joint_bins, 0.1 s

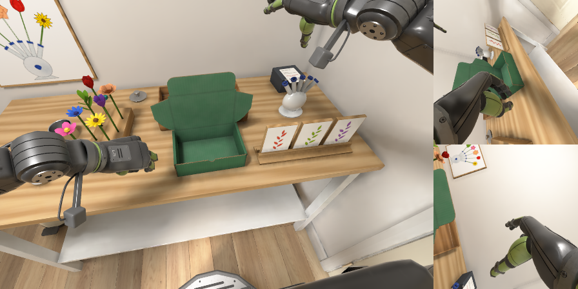R joints 90 70 -68 114 54 -46 9, 574 -285 1201, 72 -17 -67, 61 62 50, 96, tips 15 -12 123, 23 106 124, 6 106 125, -10 40 66, -22 39 60. L joints 80 59 -89 130 64 -47 -12, 418 117 950, 43 6 -90, -14 99 0, 10, tips 15 -34 125, 24 -60 126, 6 -59 125, -10 -40 66, -21 -39 60. Torso joints 419. Base. Camera 98 -16 1384, 63 -13 -77, -20 -98 0

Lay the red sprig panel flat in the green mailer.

129 127 126 127 135 113 143 255 128 128 128 128 128 128 128 128 128 128 128 128 128 128 128 128 128 128 128 128 128 128 28 128 128 128 128 128 128 128 128 128 128 128 128 128 128 128 128 128 128 128
